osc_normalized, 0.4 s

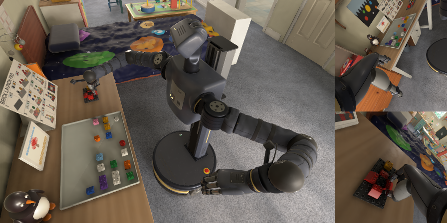R 474 -529 34, 1 2 -100, -12 -99 -2, 15, tips 15 25 124, 15 65 125, 7 45 63, -10 42 56, -22 42 50. L 222 470 284, 0 0 -100, -71 70 0, 96, tips 15 12 123, 21 -106 124, 4 -106 125, -13 -107 122, -28 -104 102. Base. Camera 499 571 902, -33 -58 -74, -88 48 2

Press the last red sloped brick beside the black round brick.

[0.001, -0.001, -0.072, 0.000, 0.000, 0.000, 0.99, 0.000, 0.000, 0.000, 0.000, 0.000, 0.000, 0.000, 0.000, 0.000, 0.000, 0.000, 0.000, 0.000, 0.000, 0.000, 0.000, 0.000, 0.000, 0.000, 0.000, 0.000, -1.00, 0.000, 0.000, 0.000, 0.000, 0.000, 0.000, 0.000, 0.000, 0.000, 0.000, 0.000, 0.000, 0.000, 0.000, 0.000, 0.000, 0.000, 0.000]
